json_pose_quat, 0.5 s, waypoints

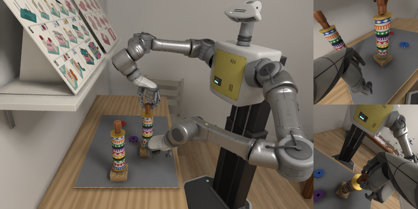R 550 2 1140, 0 0 -100, -93 36 0, 24, tips 15 28 135, 26 68 136, 7 70 136, -11 43 71. L 549 141 964, -24 -25 -94, -79 61 4, 38, tips 13 -13 128, 16 -89 130, 7 -47 80, -11 -44 71. Base. Camera 882 816 1569, -38 -82 -44, -92 40 5
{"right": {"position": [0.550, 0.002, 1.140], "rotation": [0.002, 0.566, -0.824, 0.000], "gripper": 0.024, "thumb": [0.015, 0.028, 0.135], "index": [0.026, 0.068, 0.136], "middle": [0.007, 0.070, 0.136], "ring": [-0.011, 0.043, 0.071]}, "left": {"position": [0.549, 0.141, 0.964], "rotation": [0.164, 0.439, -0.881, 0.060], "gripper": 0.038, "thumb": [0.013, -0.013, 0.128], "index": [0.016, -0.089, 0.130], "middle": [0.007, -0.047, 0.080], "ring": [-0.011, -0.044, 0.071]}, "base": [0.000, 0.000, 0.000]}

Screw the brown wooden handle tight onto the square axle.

{"right": {"rotation": [0.003, 0.526, -0.850, 0.000], "gripper": 0.007, "thumb": [0.016, 0.040, 0.132], "index": [0.025, 0.064, 0.135], "middle": [0.007, 0.065, 0.134], "ring": [-0.011, 0.043, 0.066]}, "left": {"rotation": [0.164, 0.439, -0.881, 0.059], "gripper": 0.039, "thumb": [0.013, -0.013, 0.129]}}
